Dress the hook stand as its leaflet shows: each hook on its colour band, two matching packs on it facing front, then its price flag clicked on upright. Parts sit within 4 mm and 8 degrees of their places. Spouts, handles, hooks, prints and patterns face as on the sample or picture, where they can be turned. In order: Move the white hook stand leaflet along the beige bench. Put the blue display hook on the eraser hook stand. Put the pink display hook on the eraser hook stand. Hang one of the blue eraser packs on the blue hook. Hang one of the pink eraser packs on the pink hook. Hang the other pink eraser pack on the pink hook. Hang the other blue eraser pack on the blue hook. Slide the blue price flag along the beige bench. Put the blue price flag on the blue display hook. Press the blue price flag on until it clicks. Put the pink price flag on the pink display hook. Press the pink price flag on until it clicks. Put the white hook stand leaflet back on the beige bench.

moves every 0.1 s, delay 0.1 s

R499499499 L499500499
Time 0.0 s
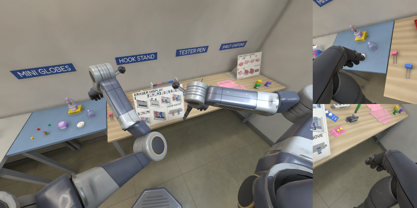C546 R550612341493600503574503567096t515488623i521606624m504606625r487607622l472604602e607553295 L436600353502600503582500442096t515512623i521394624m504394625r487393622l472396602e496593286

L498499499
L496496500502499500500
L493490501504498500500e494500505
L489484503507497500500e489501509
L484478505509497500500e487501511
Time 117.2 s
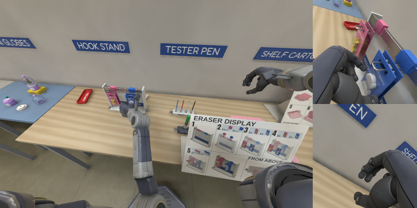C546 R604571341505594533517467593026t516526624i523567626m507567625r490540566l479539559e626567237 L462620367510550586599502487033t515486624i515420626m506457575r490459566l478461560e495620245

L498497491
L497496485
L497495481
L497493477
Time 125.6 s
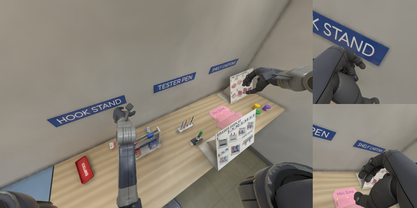C546 R604572342505594533517467593026t516526624i523567626m507567625r490540566l479539559e626568237 L460620352527556578592508462042t515492624i515414626m506457575r490459566l478461560e483629233

L501524496496516505500e449518493
L502529498495516505500e448514494
L502532500495516506500e461508496
L503535502495516506500e478503497
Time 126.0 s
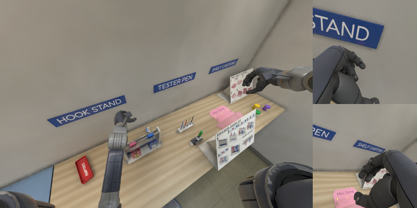C546 R604572342505594533517467593026t516526624i523567626m507567625r490540566l479539559e627568237 L462633351541565564577513438042t515492624i515414626m506457575r490459566l478461560e459637229

L505537503495516506500e486502499
L506540505495516507500
L507542508495515507500
L508543510494515507500
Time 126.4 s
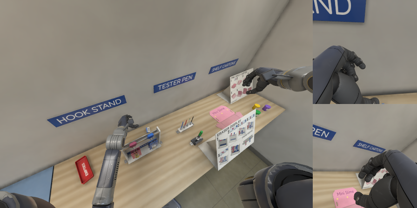C546 R604572342505594533517467593026t516526624i523567626m507567625r490540566l479539559e626568237 L465651353547574548558515420042t515492624i515414626m506457575r490459566l478461560e450638231

L510543511493515507500
L511542513493514507500
L513541515493514508500
L514539517493514508500
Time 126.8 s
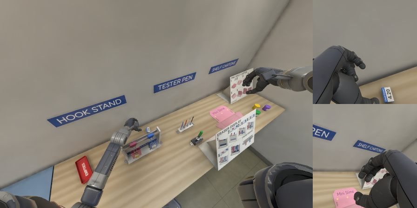C546 R604572342506594533517467593026t516526624i523567626m507567625r490540566l479539559e627568237 L471671358546584529537511408042t515492624i515414626m506457575r490459566l478461560e430636245

L516536519492514507500
L518531520492513507500e479476559
L518527520492513507500e491473559
L516523517492512507500e502474553
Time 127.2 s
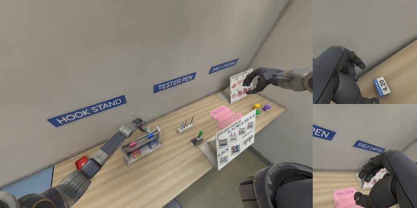C546 R604572341505594533517467593026t516526624i523567626m507567625r490540566l479539559e627568236 L478686367540591509517502401042t515492624i515414626m506457575r490459566l478461560e421626269

L514519514493510506500
L510516508495508504500
L506513503496505502500
L502508500498502501500
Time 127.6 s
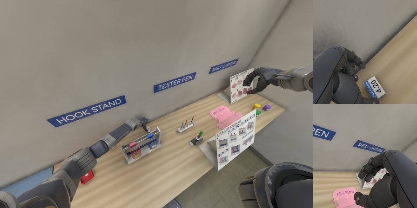C546 R604572341505594533517467593026t516526624i523567626m507567625r490540566l479539559e626568236 L483694371534594496504494400042t515492624i515414626m506457575r490459566l478461560e426618283

hold
hold
hold
hold
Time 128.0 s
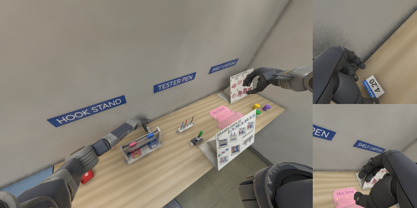C546 R604572341505594533517467593026t516526624i523567626m507567625r490540566l479539559e627568236 L483694371534594496504494400042t515492624i515414626m506457575r490459566l478461560e426618284

hold
L500507498
L500515498
L500517498
L500515498
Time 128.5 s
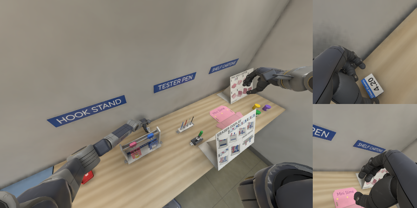C546 R604572341505594533517467593026t516526624i523567626m507567625r490540566l479539559e626568236 L483699371534594496504494400042t515492624i515414626m506457575r490459566l478461560e429619285

L500513498
L500510499t500495500i500503500
L500506499t500494500i500504500
L499503499t500494500
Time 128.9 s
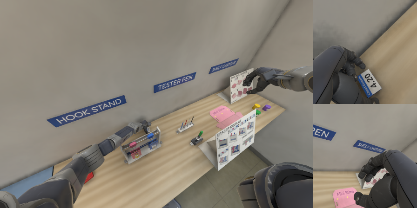C546 R604572341505594533517467593026t516526624i523567626m507567625r490540566l479539559e626568236 L484704371534594496504494400039t515490624i515415626m506457575r490459566l478461560e433619286

Lt500496500i500504500
Lt500497500i500504500
Lt500497500i500504500
Lt500497500i500505500
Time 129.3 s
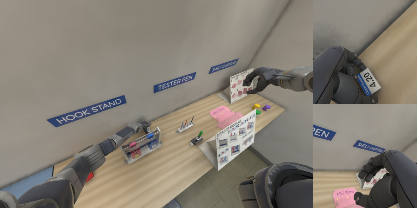C546 R604572341505594533517467593026t516526624i523567626m507567625r490540566l479539559e626568236 L484705371534594496504494400032t515485624i515420626m506457575r490459566l478461560e433619286

Lt500499500i500503500
Lt501493499i501508499m501500498r500500499l501500499
Lt501486498i501513498m501500497r500500497l501500497
Lt501484497i501515497m500500497
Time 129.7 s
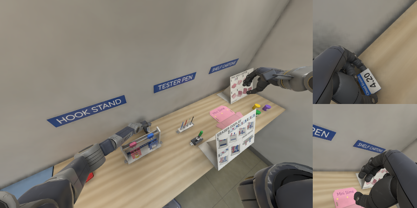C546 R604572341505594533517467593026t516526624i523567626m507567625r490540566l479539559e626568236 L484705371534594496504494400030t515484624i515422626m506457574r490459565l479461559e433619286

Lt501483497i501517497m500500497r500500497
Lm500500497r500500497l501500497
L499499498m500500497
Lm500500497r500500497
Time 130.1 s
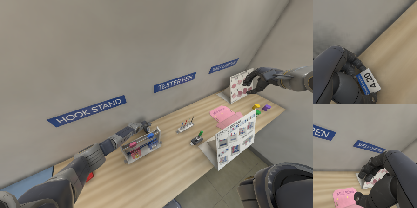C546 R604572341505594533517467593026t516526624i523567626m507567625r490540566l479539559e626568236 L484705371534594496504494400028t515483624i515423625m506457570r490459561l479461556e433619286

L499499498499500500500m500500497r500500497l500500498
hold
Lm500500497r500499497l500499498
hold
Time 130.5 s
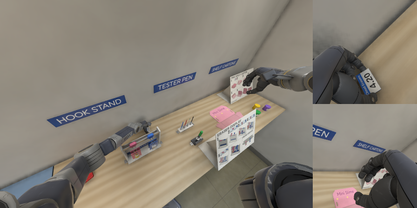C546 R604572341505594533517467593026t516526624i523567626m507567625r490540566l479539559e626568236 L483705370534594495504493400028t515483624i515423625m506457566r490460558l479461553e433619286

L499497498
L500493498m500499498r499499499l500499499
L501486497501501501500
L501477496502502503500e485498496
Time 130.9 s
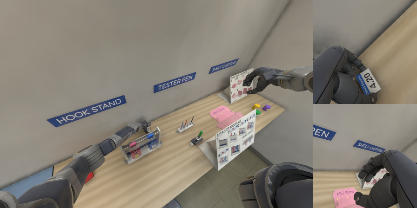C546 R604572341505594533517467593026t516526624i523567626m507567625r490540566l479539559e626568236 L484703370534594495504493400026t515482624i515425625m506456564r490458557l479459552e431619285

L502466494504505506500t501488498i501510498m500499499r500498499l500499499
L505456491506508509500t501493499i501507499
L505461491506507509500t499505503i499496503m500501511r500502510l500502508
L502480495503504505500t499505503i499495503
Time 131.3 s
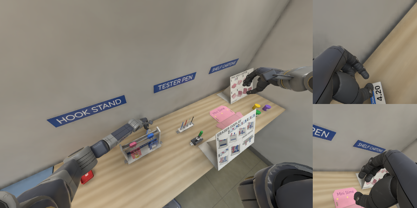C546 R604572341505594533517467593026t516526624i523567626m507567625r490540566l479539559e626568236 L485690368525597499497499400001t516464621i517442622m506455563r490457556l478458551e424619282

Lt499503503i499497503m500501510
Lt500497501i500503501
L499500499500500500500t500495500i500505500
Lt500494500i501507500
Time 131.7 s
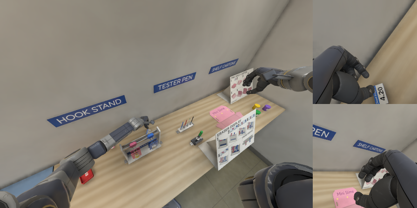C546 R604572341505594533517467593026t516526624i523567626m507567625r490540566l479539559e626568236 L485685368521598501494502400006t515468625i516438626m506457574r490460566l478461559e423619282

L499499498t499495500i500506500
Lt500496500i501506500
Lt500495500i501506499
L500500498500501499500t500508500i499491499
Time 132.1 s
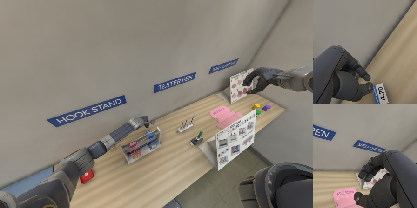C546 R604572341505594533517467593026t516526624i523567626m507567625r490540566l479539559e626568236 L485685367521598501494502400000t515462625i516445626m506457574r490460566l478461559e423619282

L501500495499502497500t500518500i498481500
L501502493498503494500t500526500i498473500
L502505494497505492500t500525500i499475500
L501506496496506491500
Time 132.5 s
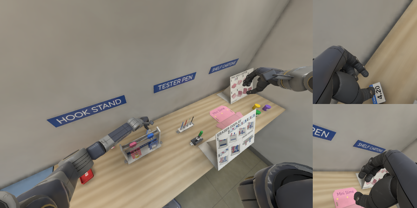C546 R604572341505594533517467593026t516526624i523567626m507567625r490540566l479539559e626568236 L486686365527596497490500400024t515480625i515426626m506457574r490460566l478461559e421619281

L500505498496506490500
L500504499497506490500
L499503499498505491500
L498503500498505491500
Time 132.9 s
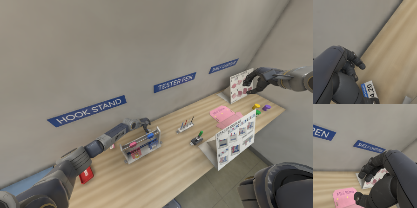C546 R604572341505594533517467593026t516526624i523567626m507567625r490540566l479539559e627568236 L487688365538592490482497402042t515492625i515415626m506457574r490460566l478461559e420617282

L496504500499505492500
L494505501500504493500
L491507501501503494500
L491509500502503496500
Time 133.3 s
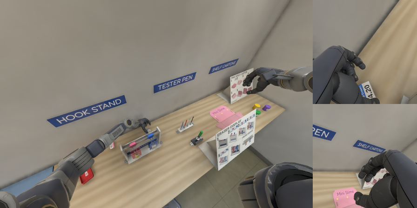C546 R604572341505594533517467593026t516526624i523567626m507567625r490540566l479539559e626568236 L485690366548586485474498403042t515493625i515414626m506457574r490460566l478461559e424619281

L493512499
L496510499
hold
hold
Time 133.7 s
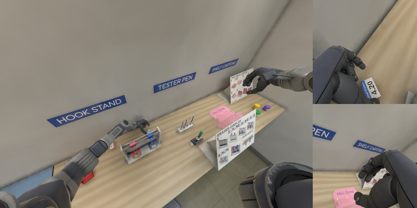C546 R604572341505594533517467593026t516526624i523567626m507567625r490540566l479539559e627568236 L483695366550585485472500404042t515493625i515414626m506457574r490460566l478461559e426620281

hold
hold
L499507498
L500515498501500499500
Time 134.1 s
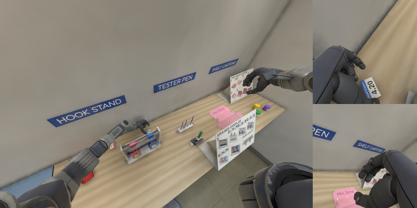C546 R604572341505594533517467593026t516526624i523567626m507567625r490540566l479539559e627568236 L483696366550585485472500404042t515493625i515414626m506457574r490460566l478461559e427621282

L501517498
L501515499
L501512499
L500509498t500497500i500504500
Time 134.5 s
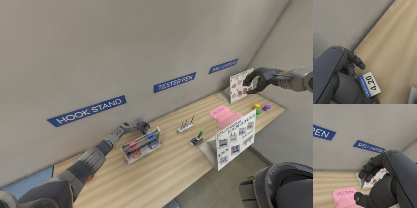C546 R604572341505594533517467593026t516526624i523567626m507567625r490540566l479539559e626568236 L484703366551585486472501404042t515493625i515414626m506457574r490460566l478461559e434621284

L499506498t500496500
L500503499i500505500
Lt500497500i500505500
Lt500497500i500505500
